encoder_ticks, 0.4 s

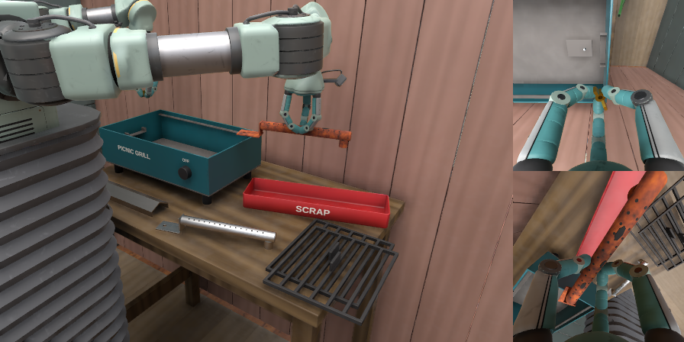R joints 97 55 -94 79 -123 112 -25, 547 -415 208, 1 1 -100, -98 -21 -1, 14, tips 0 -21 146, 4 11 141, -6 11 141. L joints 90 22 -82 73 -134 121 127, 591 127 212, 0 0 -100, -46 89 0, 8, tips 0 14 145, 9 -5 144, -10 -6 144. Torso joints 323. Base. Camera -323 -770 510, 80 44 -41, 49 -87 2
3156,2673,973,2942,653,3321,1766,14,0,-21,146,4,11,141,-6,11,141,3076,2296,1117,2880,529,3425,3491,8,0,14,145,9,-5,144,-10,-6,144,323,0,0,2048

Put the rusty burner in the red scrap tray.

3037,2692,985,2840,680,3182,1684,0,0,4,132,-11,-6,126,11,-6,126,3076,2297,1117,2880,529,3425,3490,23,-1,-15,125,-14,13,125,17,18,117,323,0,0,2048
